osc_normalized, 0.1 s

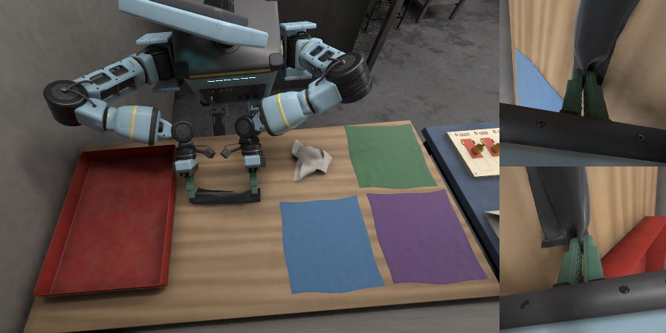R 524 -165 877, 74 1 -67, 67 -1 74, 5. L 530 43 877, 75 -1 -66, -66 0 -75, 5. Base. Camera 862 28 1597, -51 1 -86, 8 100 -4

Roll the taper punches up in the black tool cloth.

[-0.012, 0.000, 0.000, 0.000, 0.000, 0.000, 1.00, -0.009, -0.002, 0.000, 0.000, 0.000, 0.000, 1.00, 0.000, 0.000, 0.000]
